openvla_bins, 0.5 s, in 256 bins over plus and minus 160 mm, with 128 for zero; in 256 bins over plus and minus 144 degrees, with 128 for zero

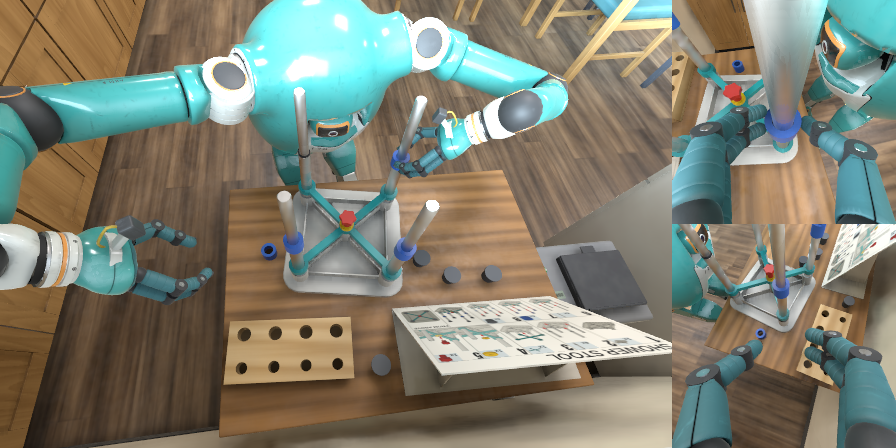R -220 55 472, 54 10 84, 46 80 -39, 47, tips 0 -33 146, 12 31 147, -12 31 147. L 152 -152 699, -76 22 61, 12 -87 47, 36, tips 0 26 145, 12 -27 146, -12 -28 147. Base. Camera 787, 4 -45 -89

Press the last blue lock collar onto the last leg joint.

118 130 172 117 105 109 95 128 128 128 128 128 128 128 128 128 177 117 110 128 128 128 88 128 131 129 128 126 128 128 127 129 128 128 128
